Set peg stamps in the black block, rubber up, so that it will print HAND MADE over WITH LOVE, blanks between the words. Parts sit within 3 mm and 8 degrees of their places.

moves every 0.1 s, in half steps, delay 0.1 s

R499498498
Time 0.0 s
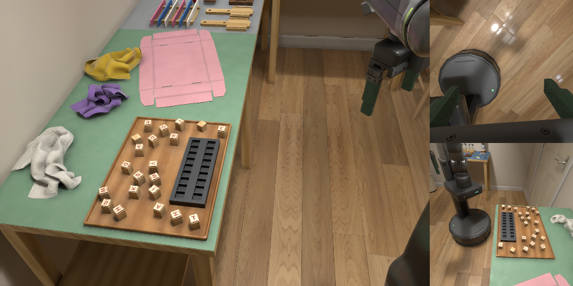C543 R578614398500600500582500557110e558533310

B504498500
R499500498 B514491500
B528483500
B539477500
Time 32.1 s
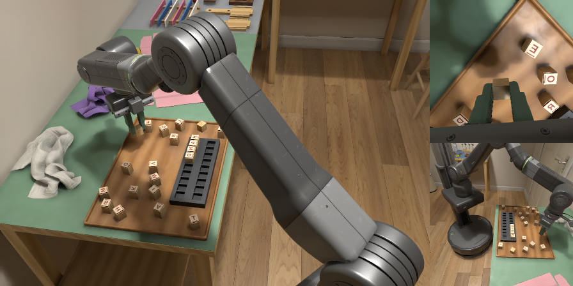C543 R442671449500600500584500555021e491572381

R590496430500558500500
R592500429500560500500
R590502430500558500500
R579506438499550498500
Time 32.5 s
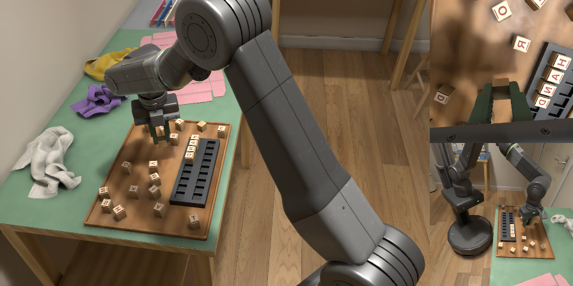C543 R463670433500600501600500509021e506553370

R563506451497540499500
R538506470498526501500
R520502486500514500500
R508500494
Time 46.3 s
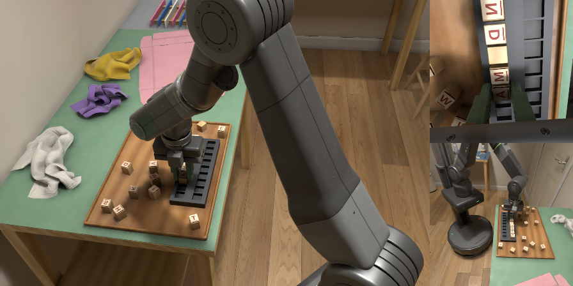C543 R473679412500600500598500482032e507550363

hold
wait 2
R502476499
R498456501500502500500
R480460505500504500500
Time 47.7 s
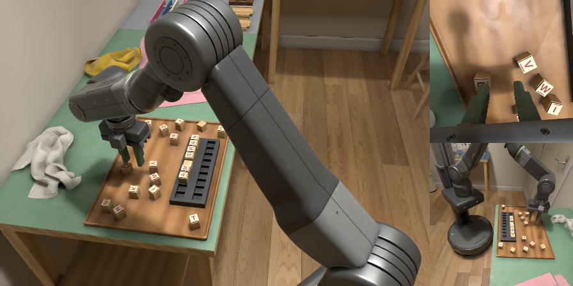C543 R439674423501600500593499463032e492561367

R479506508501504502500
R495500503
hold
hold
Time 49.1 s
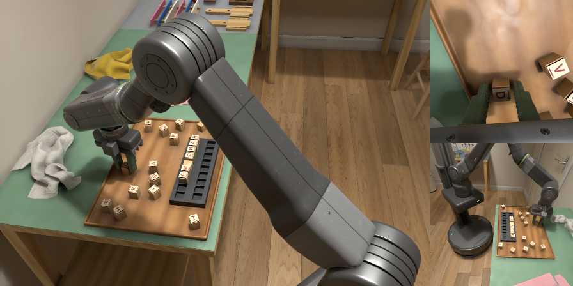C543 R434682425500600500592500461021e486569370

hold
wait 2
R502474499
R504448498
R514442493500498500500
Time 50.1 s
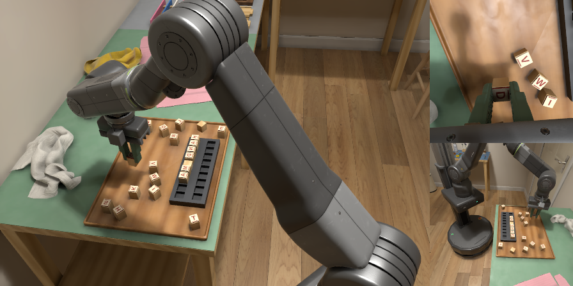C543 R444670420500600500594500466021e494559365

R616498442499482498500
R602506449499484498500
R582508459500486500500
R554506473
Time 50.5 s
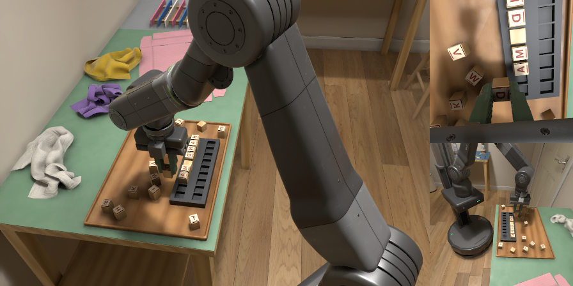C543 R466670408500600500598500479021e507547358

R527502487499496498500
R511502495
hold
hold
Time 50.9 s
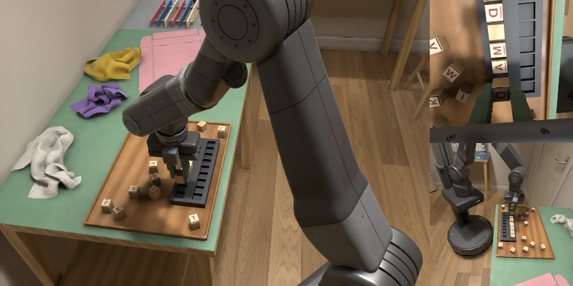C543 R472671406501600500598499482021e511545356

hold
R500516500
R501532497
R501534497
R502526499
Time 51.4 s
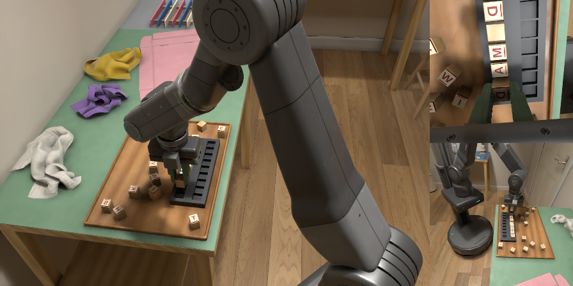C543 R472675406501600500598499482021e509546357

R502520499
R502514499501500502511
R502506499
hold
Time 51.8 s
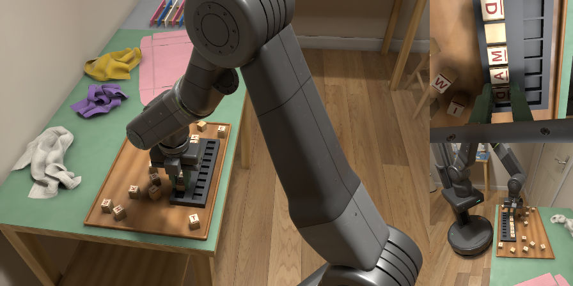C543 R472680406500600500598500482022e506548359

hold
hold
hold
R502476499
R499456503500504500500
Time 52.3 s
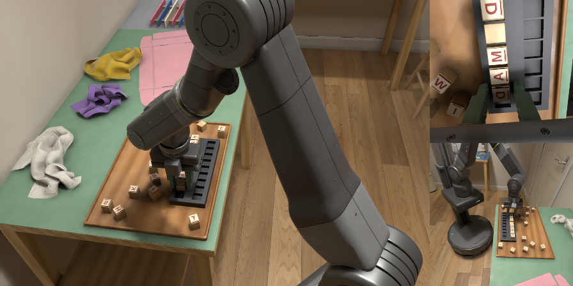C543 R472679406500600500598500482032e506548359

R492458520500514500500
R481476543500526500500
R468490570500544500500
R458498590500560500500
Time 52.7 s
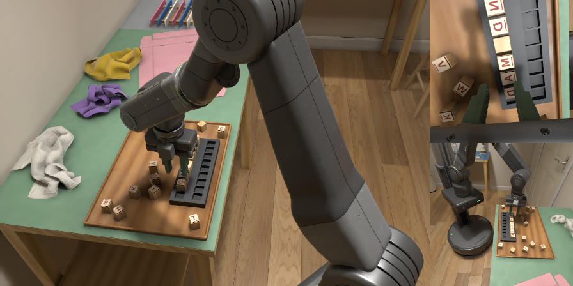C543 R469672412500600500595500467032e509547359

R454500604500568500500
R453500606500568500500
R452500605500568500500
R452500605503568501500
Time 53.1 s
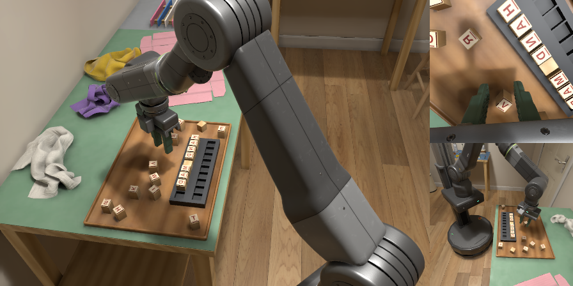C543 R458672435501600499567499425032e501557372

R452506605503568501500
R454512601501566502500
R461516587501558502500
R468514570503546501500
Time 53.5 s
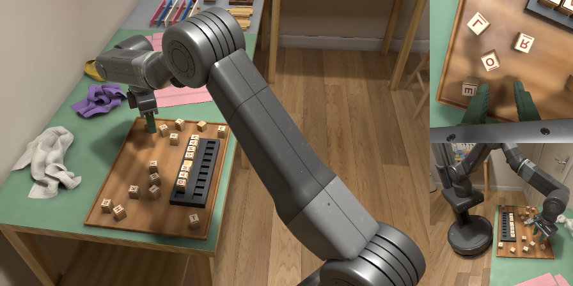C543 R447674458500600499522499402032e494574386

R479508544503528501500
R490502521500514500500
R498498505
hold
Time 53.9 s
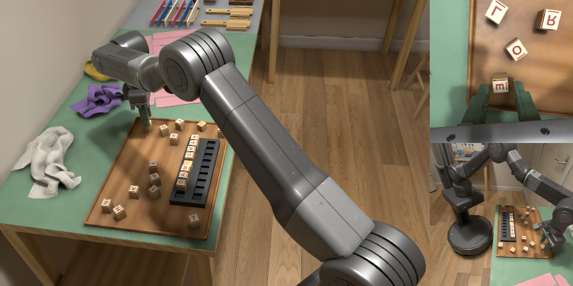C543 R443676466501600499503499400032e490585393

hold
hold
R502512499
R503524501
R503526501
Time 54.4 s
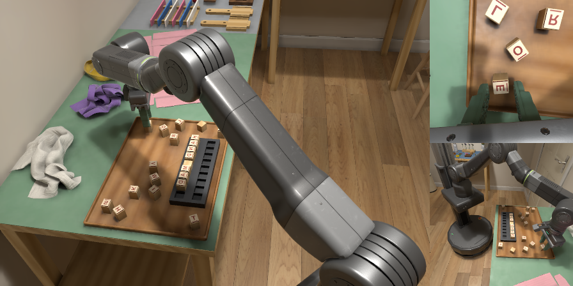C543 R444678466500600499503499400032e490586393

R502518499501502502468
R501508497
R502502499
R502500499
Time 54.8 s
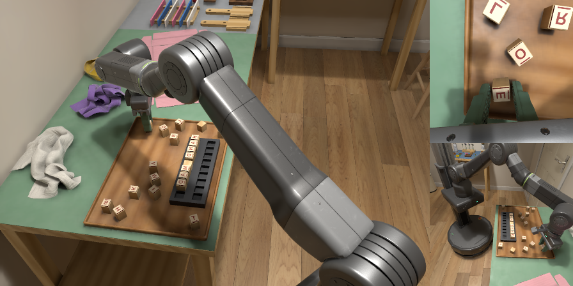C543 R444682466500600500502500400021e489587394

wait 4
R502474499
R503450496500498500500
R505442488500494500500
R512452474500486500500
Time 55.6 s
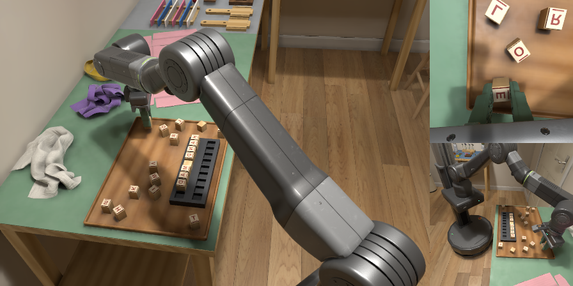C543 R444676466500600500503500400021e490585393

R521466449500470500500
R532480421500456500500
R539490404500446500500
R543496398500440500500
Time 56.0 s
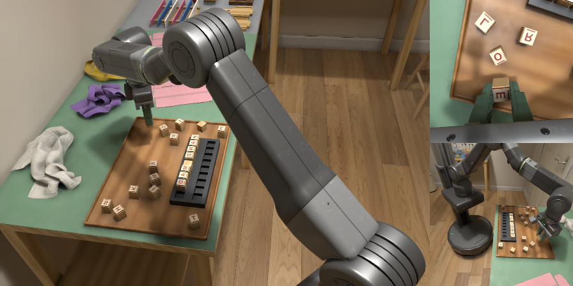C543 R448669456500600500524500403021e495572385

R542498396499438498500
R544498395499438498500
R544498395500440500500
R544498395500440500500
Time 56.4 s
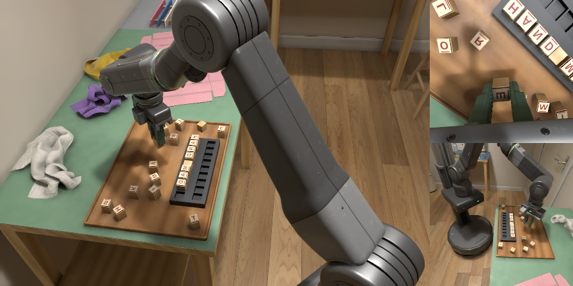C543 R458669430500600501570500428021e503554368

R542502396499440498500
R542506401497442499500
R537506414497450499500
R530504431500460500500
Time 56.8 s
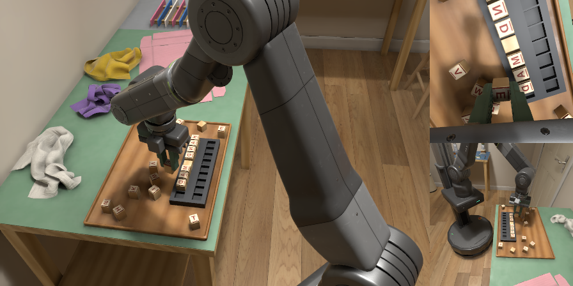C543 R467670408500600500594500465021e510545356

R519502457500474500500
R509500478500488500500
R504500491
hold
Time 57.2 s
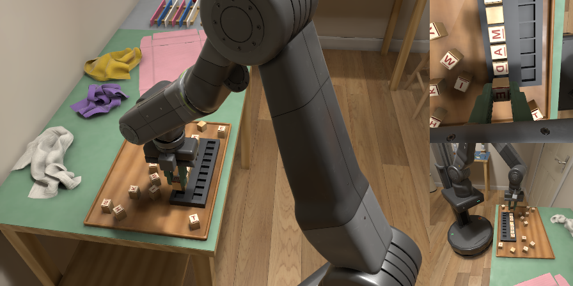C543 R471670400500600501598500481021e511543353

hold
hold
R500516500
R500534500500498500500
R502536499
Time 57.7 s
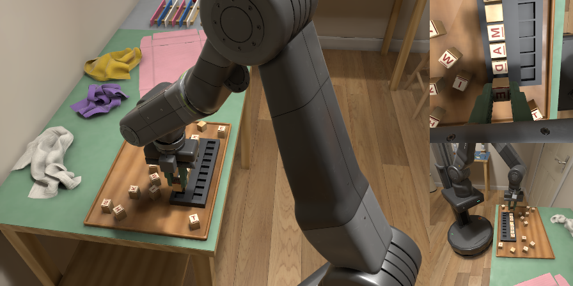C543 R471672400500600501598500481021e511544353

R502526499
R502518499
R502514499500500500511
hold
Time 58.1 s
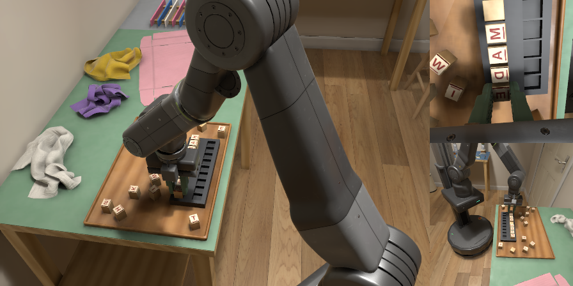C543 R471679400500600500598500482021e506547356

hold
hold
hold
hold
R502476499
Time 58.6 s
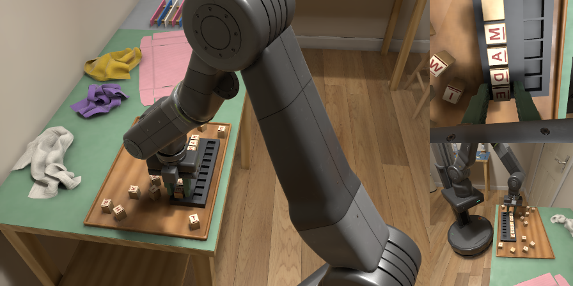C543 R471680400500600500598500482032e506547356

R498456501500498500500
R489460510500484500500
R475478521500466500500
R455492536500446500500
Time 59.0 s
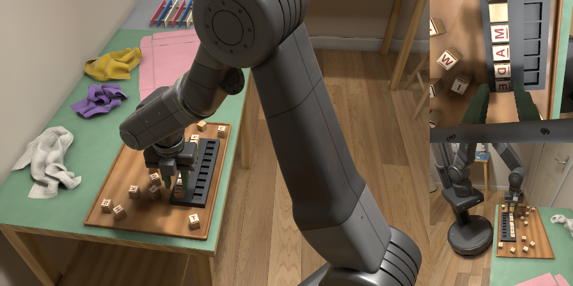C543 R469673402500600500600500491032e508546355

R442498545500432500500
R445512543500432500500
R457522535500444500500
R473518522500464500500
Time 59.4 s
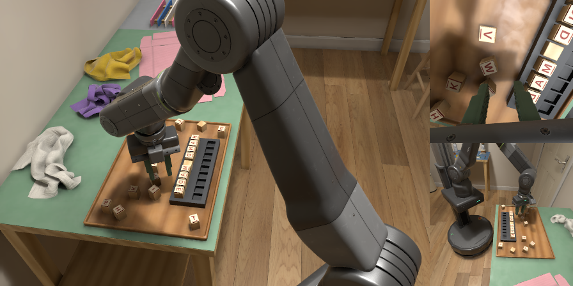C543 R458673410500600500595500533032e502550359

R487508511501482502500
R497502504501494502500
hold
R502498499500500500500
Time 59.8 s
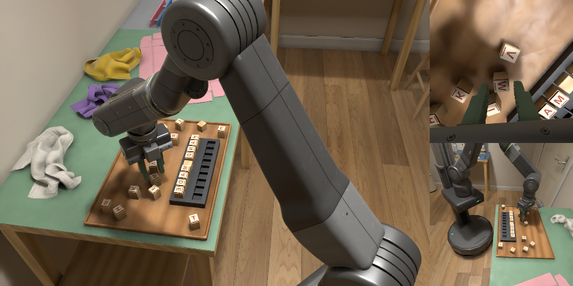C543 R454676413500600500587500549032e499554362

hold
R502500499
R502512499
R504522498
R503524501
R503518501500500500468
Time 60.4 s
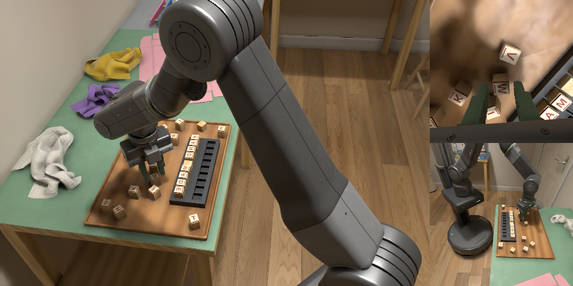C543 R454679413500600500587500549032e497556363

R502510499
R502504499
hold
R502500499
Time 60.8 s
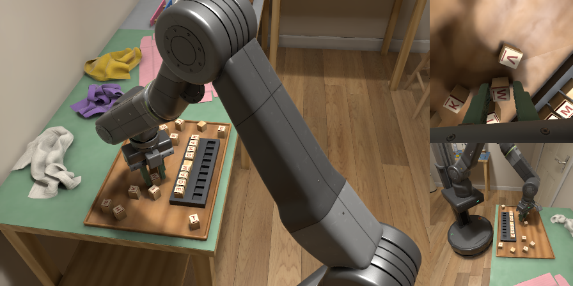C543 R454682413500600500587500549021e496557364

hold
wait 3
R502474499
R502450499500498500500
R508444503500490500500
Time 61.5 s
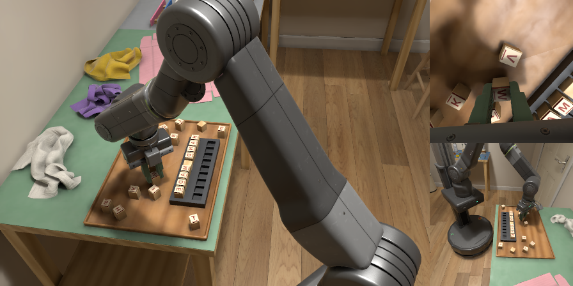C543 R454676413500600500587500550021e499554362

R516452510500476500500
R528466524500448500500
R543480537500420500500
R551492544500402500500
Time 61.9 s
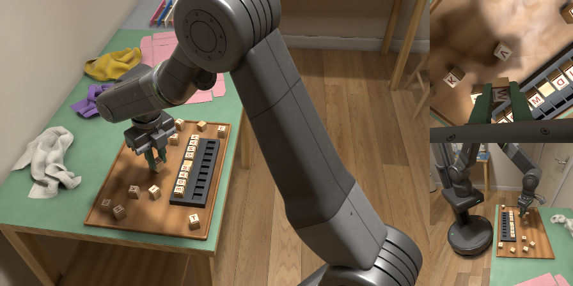C543 R460669418500600500562500578021e504551363

R556496546500392500500
R557498547500388500500
R559500546500388500500
R557500547500390500500
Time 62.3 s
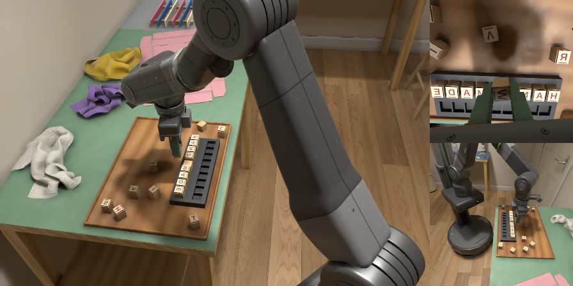C543 R471669427500600500495500600021e508550367

R557500547500390500500
R557502547502390499500
R555506544503392501500
R547506537500406500500
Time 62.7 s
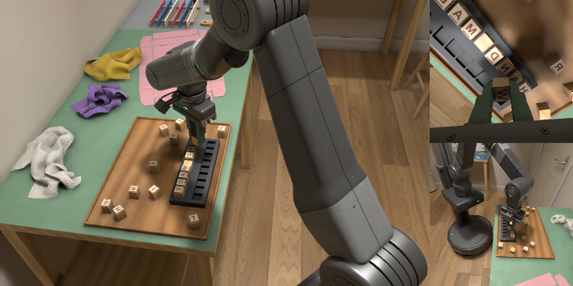C543 R483670438500600500423500563021e513551373

R538504530500426500500
R523502520502452499500
R511500508502476499500
R505498502
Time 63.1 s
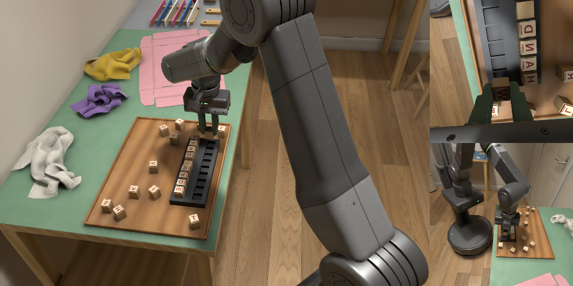C543 R490671444500600500402500520021e516553378

R502498499500498500500
hold
hold
hold
R502516499
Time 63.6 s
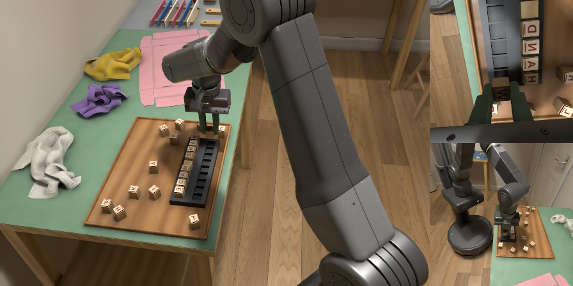C543 R490671444500600500402500518021e516553378

R502534499
R502536499
R499526498
R501520497
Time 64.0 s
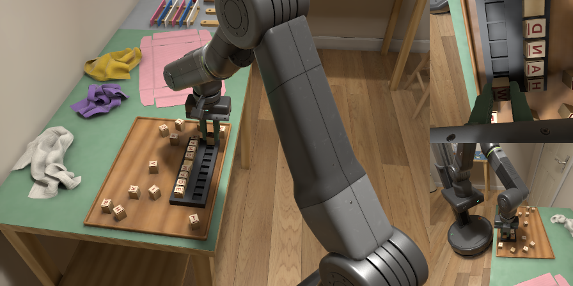C543 R490677444500600500402500518021e515555380

R501514497500500500511
R502506499
hold
hold
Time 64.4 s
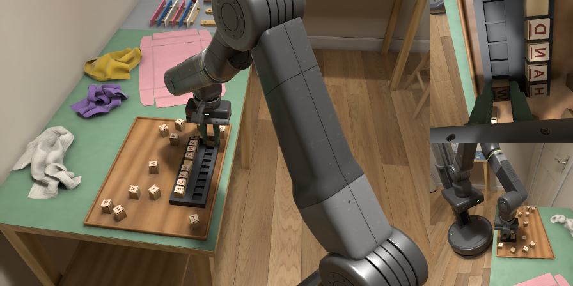C543 R490680444500600500402500518021e514557382

hold
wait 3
R501476497
R497454495501504502500
R487458484501522502500
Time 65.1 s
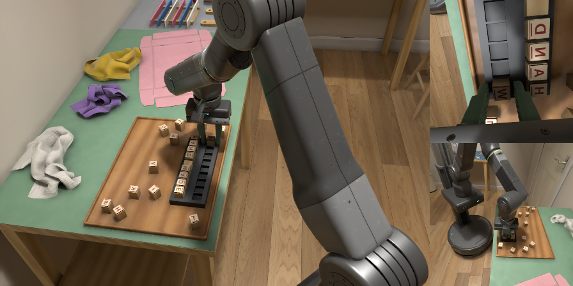C543 R490678444500600500402500518032e514556381

R476478470500542500500
R460492451499570498500
R447496435500594500500
R439498428500604500500
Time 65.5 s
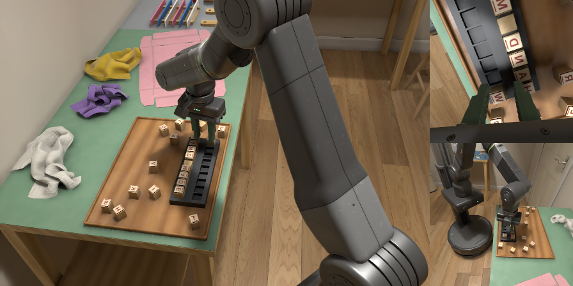C543 R485672438500600500413500549032e514552375

R438498426500608500500
R439500428500608500500
R441500427500608500500
R441502427501608502500
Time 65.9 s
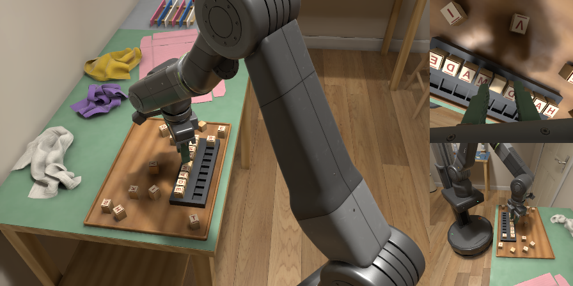C543 R471672422500600500474500597032e508550366

R442506428499606503500
R449506438498592501500
R462506452498572501500
R476504470500546500500
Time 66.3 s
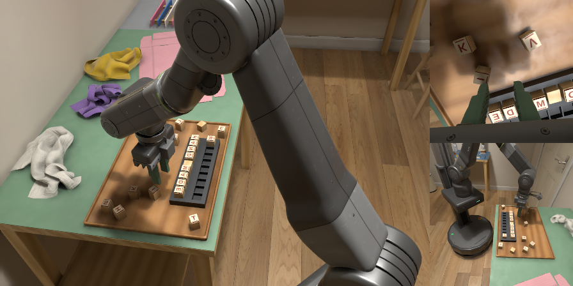C543 R458673407500600500548500587032e503550358

R490500485500524500500
R497498495
hold
hold
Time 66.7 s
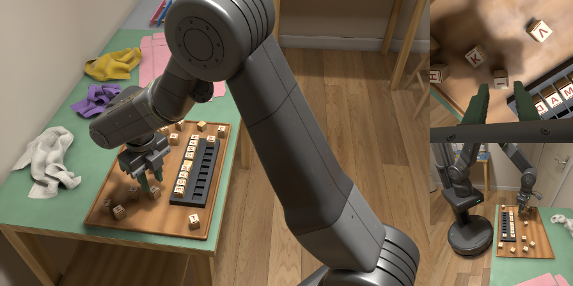C543 R455674403501600500567499574032e501550356

R502514499
R502528499501502502500
R504530498
R504524500500500500500
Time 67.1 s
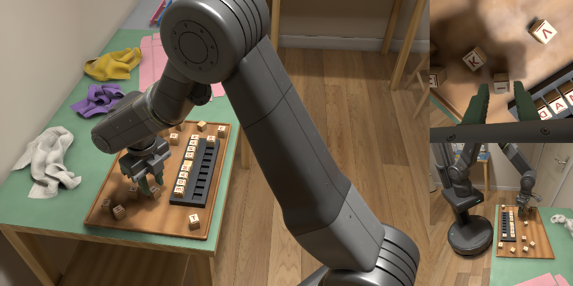C543 R455679403500600500568500574032e498552357

R503516501
R502510499500500500468
R502504499
hold
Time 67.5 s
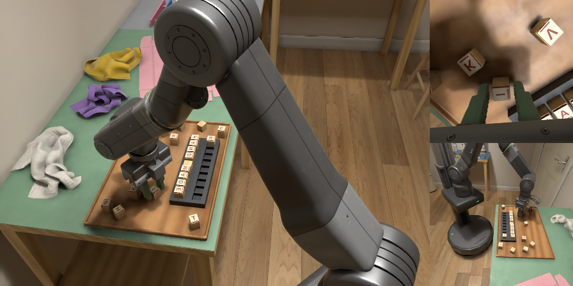C543 R455682403500600500568500574023e497553358

R502500499
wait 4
R502474499
R503450501
R510444506500506500500
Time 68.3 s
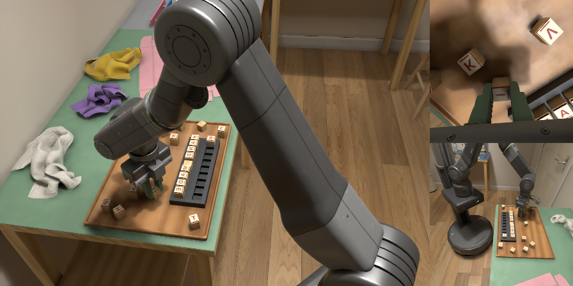C543 R455680403500600500568500574021e498553358

R521452519500516500500
R541466542500534500500
R560480562500552500500
R576492576500562500500
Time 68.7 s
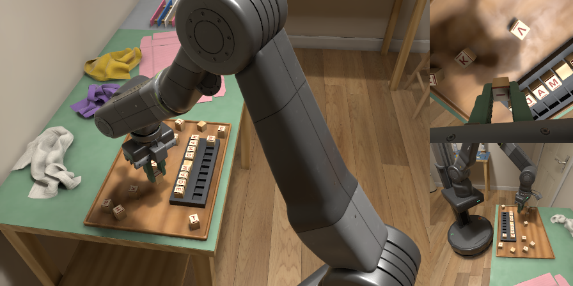C543 R459670408500600500577500564021e505548357

R581498582500566500500
R582502584500568500500
R580504579502568499500
R570506568502558499500
